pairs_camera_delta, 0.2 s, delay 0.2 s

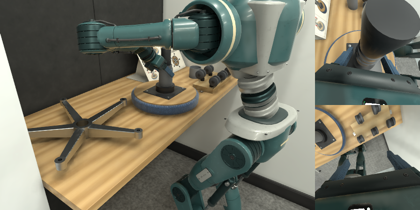R 353 -384 1134, -1 89 45, 76 -29 58, 110. L 35 -155 1102, 55 43 72, 63 35 -69, 82. Base. Camera 507, 1 -89 -45

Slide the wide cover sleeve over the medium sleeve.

R: position x=+0 y=+0 z=+0 | L: position x=-40 y=-15 z=-45 | base forward=+0 left=+0 turn_left=+0.0
